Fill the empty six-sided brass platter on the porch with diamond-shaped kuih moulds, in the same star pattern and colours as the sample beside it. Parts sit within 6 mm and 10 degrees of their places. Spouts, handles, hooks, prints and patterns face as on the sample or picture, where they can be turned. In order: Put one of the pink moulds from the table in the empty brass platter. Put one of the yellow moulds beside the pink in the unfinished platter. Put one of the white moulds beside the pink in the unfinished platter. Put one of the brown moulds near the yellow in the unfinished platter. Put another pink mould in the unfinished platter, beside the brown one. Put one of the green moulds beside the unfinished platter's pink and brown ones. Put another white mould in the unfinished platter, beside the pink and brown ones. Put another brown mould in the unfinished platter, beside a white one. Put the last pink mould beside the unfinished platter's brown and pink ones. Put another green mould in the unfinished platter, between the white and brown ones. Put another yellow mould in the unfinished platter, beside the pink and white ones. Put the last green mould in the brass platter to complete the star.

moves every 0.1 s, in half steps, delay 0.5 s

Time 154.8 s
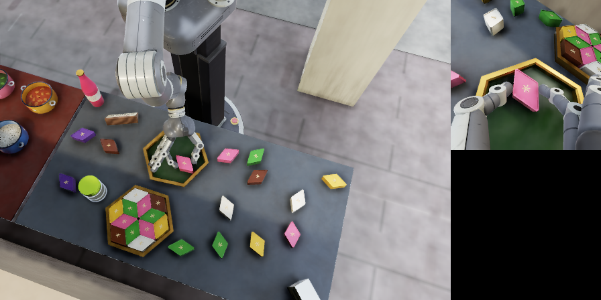C567 R462795366511569428406484471049t500462676i530616664m500535678r470616664e451663366

R507458491i500503497r500503497
R519436478502504499500e521412512
R537434458503508497500e538394519
R557450437505512497500
R569470424507514498500
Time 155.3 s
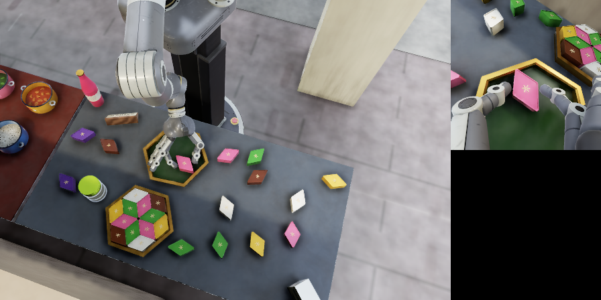C567 R462795366511569428406484470054t500460676i530621660m500538678r470621660e451662366

R575486419507516498500
R575494419505516497500
R575496419505516495500
R575498419505514495500
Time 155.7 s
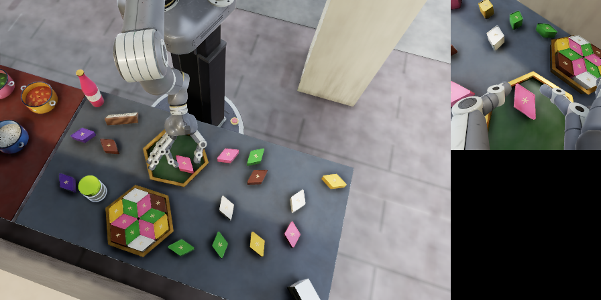C567 R467783361510569429405486473054t500460676i530624657m500538678r470624657e454645369

R573498419505514495500e548494515
R573498417505516495500e550500514
R575498417505516495500
R573498419505514495500
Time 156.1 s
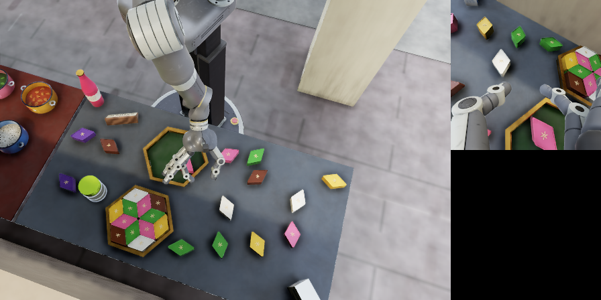C567 R482779343503572431402489484054t500460676i530624657m500538678r470624657e464633374

R570498420505514495500
R572500421505514495500
R575502419504514495500
R569512426504514495500
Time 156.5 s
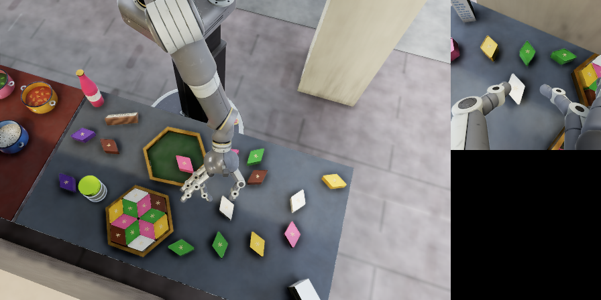C567 R499779325498575434400493496054t500460676i530624657m500538678r470624657e474632377

R558524435504512495500
R538532455501508496500
R517532476501504498500
R506522493
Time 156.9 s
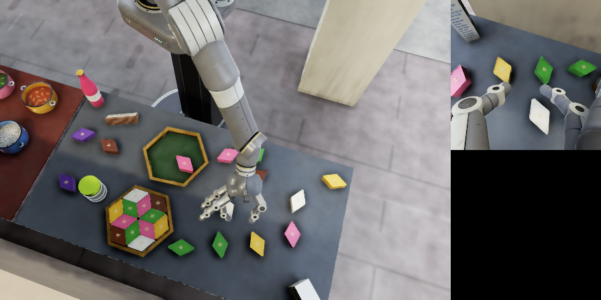C567 R515779307493578438400497507054t500460676i530624657m500538678r470624657e485637379

hold
R498500499
hold
R498500499
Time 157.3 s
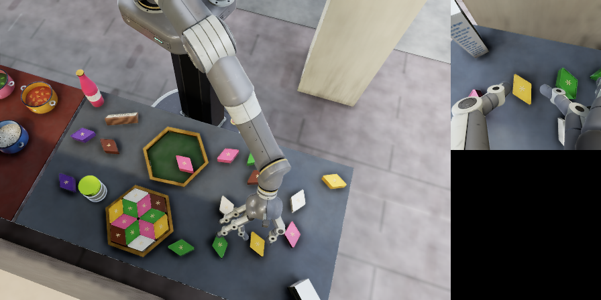C567 R528784293490580441401500516054t500460676i530624657m500538678r470624657e490651377

hold
R499502502
R500512500500498500500
R500524500
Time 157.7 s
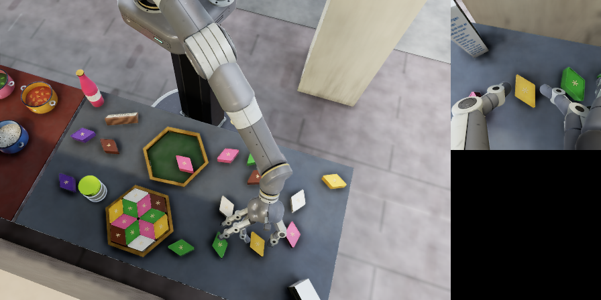C567 R529787292490580441401500516054t500460676i530624657m500538678r470624657e490655377

R498536499498498499500
R499540502
R500532500
R500520500
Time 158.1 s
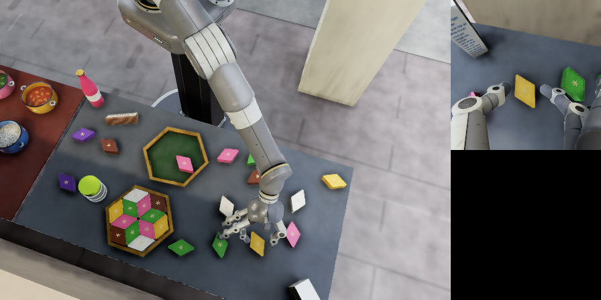C567 R529787292490580441401500516054t500460676i530624657m500538678r470624657e490655377

R498510499
R499502502
hold
hold
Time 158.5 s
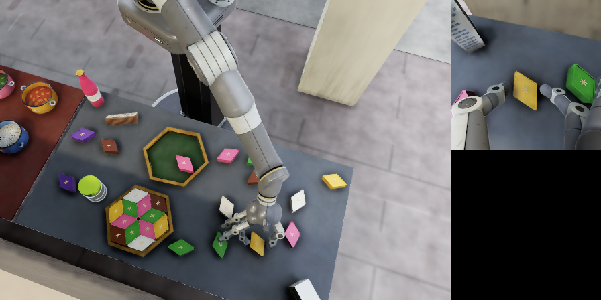C567 R529795292491580440401500515054t500460676i530624657m500538678r470624657e491661377

Rt500505500m500496500
Rm500495500
Rt500505500m500495500
Rt500505500m500495500
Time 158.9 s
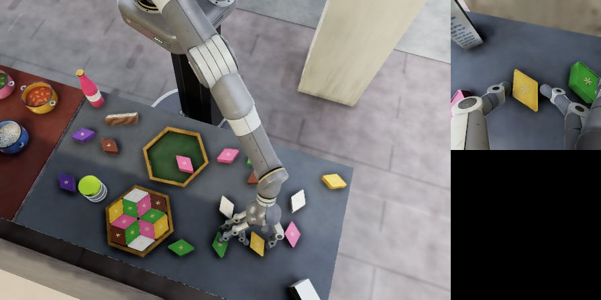C567 R529797292491580440401500515054t500460676i530624657m500538678r470624657e492664377

Rt500501500m500495500
Rt500502499i500499502m500497499r500499502
R498498499i500496504r500496504
R498486499i500493506r500493506
R498466501i500496503r500496503
R492442512500502500500
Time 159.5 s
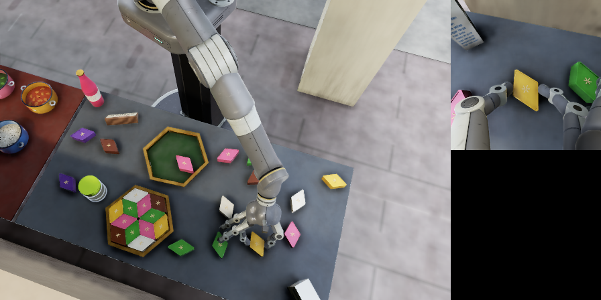C567 R529797292491580440401500515045t500464676i530624657m500533678r470624657e492664377

R482426526502506501500
R468428549502510501500
R455446571500516500500
R445468584500518500500
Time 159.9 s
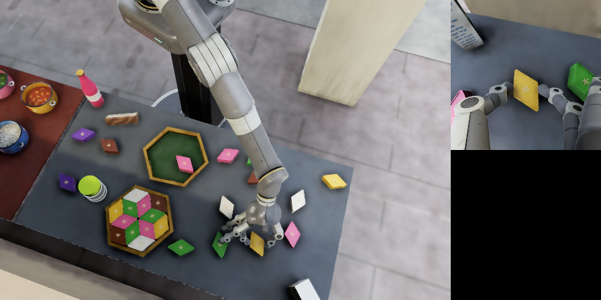C567 R528795292491579440401500515045t500464676i530618663m500533678r470618663e491663377

R442486588502520501500
R440496589502522501500e501462517
R439500591499522502500e504470516
R439502591499520502500
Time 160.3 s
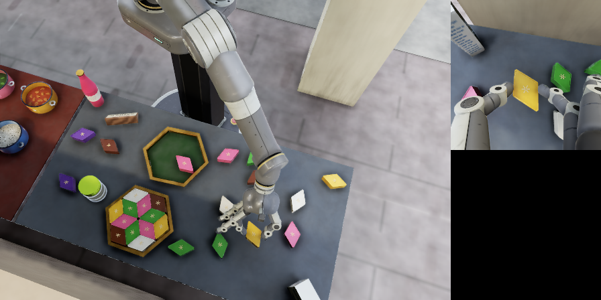C567 R523780300488580441402501520045t500464676i530615665m500533678r470615665e490646379

R439500591501520502500
R440502589501522502500
R442502590502522501500
R441502591502520501500
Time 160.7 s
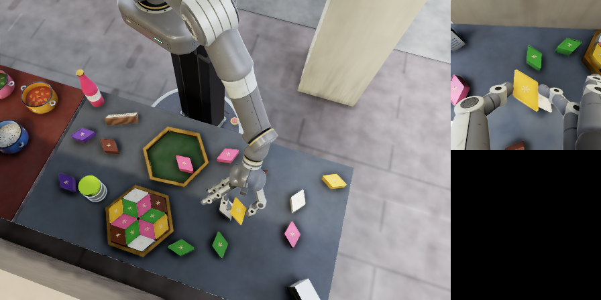C567 R510777319480580443406501534045t500464676i530615665m500533678r470615665e490633383

R440500589499520502500
R440502587499520502500
R442508588501520502500
R447518577501518502500
